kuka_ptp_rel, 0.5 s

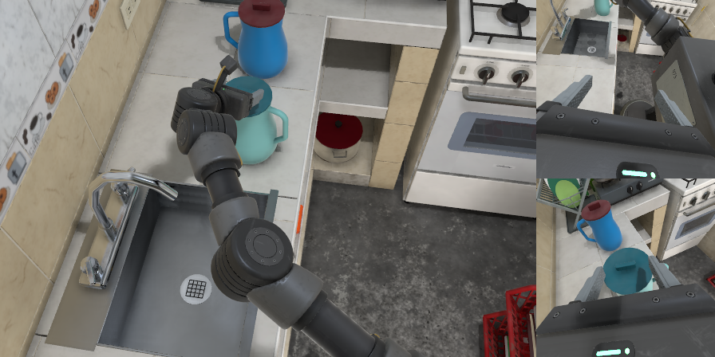R joints 113 19 98 50 24 45 84, 500 -848 617, -21 -81 -55, -97 25 1, 76. L joints 110 38 -43 126 -62 38 -62, 324 60 738, -7 -81 -58, -99 13 -7, 110. Torso joints 639. Camera 299 -89 1482, 10 -53 -84, -99 -16 -2

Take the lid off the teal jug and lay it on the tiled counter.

R: PTP_REL {A1 -0.16, A2 0.77, A3 0.47, A4 -1.48, A5 -0.21, A6 0.76, A7 0.09}
L: PTP_REL {A1 0.05, A2 -0.22, A3 -0.15, A4 -0.14, A5 -0.07, A6 -0.12, A7 -0.07}
